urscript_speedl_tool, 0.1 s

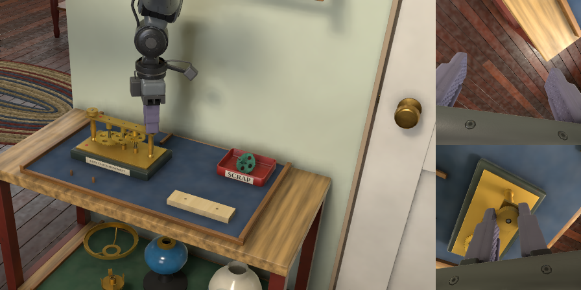R -115 596 1122, 0 100 0, 24 0 -97, 26. L -515 506 1272, 14 99 -7, 30 -11 -95, 94. Base. Camera 723, 3 50 87, 100 -6 0

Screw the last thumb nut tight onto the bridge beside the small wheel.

speedl(in_tool([0.000, 0.000, 0.000, 0.01, -0.03, 2.23]), a=5) # right
rq_move(255) # right
speedl(in_tool([0.000, 0.000, 0.000, 0.00, 0.00, 0.00]), a=5) # left
rq_move(0) # left
set_base([0.000, 0.000, 0.00])
